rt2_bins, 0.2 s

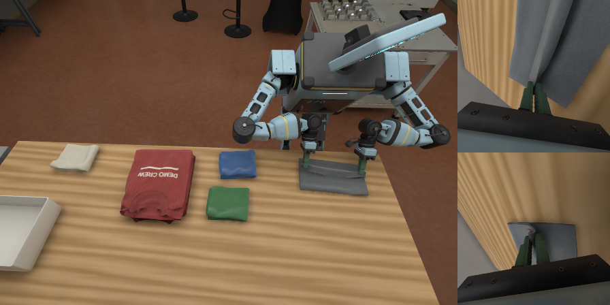R 412 -119 42, 59 -1 -81, -80 9 -59, 10. L 442 131 41, 60 -1 -80, -80 8 -60, 6. Base. Camera 1040 -453 981, -59 -3 -81, -3 100 -1

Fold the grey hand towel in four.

0 123 128 123 128 124 128 243 123 128 122 128 124 128 245 128 128 128
